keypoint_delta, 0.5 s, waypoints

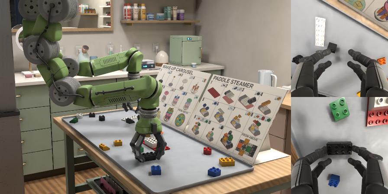R 13 501 1282, 0 100 0, 91 0 42, 60, tips 18 -37 147, 18 38 147, -18 30 147, -18 -30 147. L -55 447 1762, 0 100 -1, 81 0 -59, 43, tips 18 29 147, 18 -30 146, -18 -30 147, -18 30 147. Base. Camera 1348, 0 21 98, 100 0 0

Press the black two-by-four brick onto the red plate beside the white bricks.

R500501500517499507484500492t500538485i500448476m500452476r500548476 L500500500504500497496500503i500500500m500500500r500500500 B500500500
